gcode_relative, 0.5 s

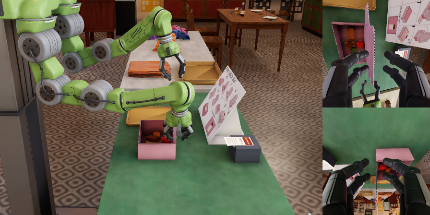R 578 -208 170, 0 50 -87, -100 -1 0, 28, tips 18 -22 146, 18 22 146, -18 22 146, -18 -21 146. L 572 35 335, 26 0 -97, 97 1 26, 32, tips 18 24 147, 18 -24 147, -18 -24 146, -18 24 147. Base. Camera 513 -1435 797, 0 92 -39, 100 0 1

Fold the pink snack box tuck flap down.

T1 G91 G1 X0.4 Y0.4 Z-0.1 A0.0 B0.0 C0.0 S28.6
T2 G91 G1 X1.6 Y-0.2 Z-2.0 A0.0 B0.0 C0.0 S32.2
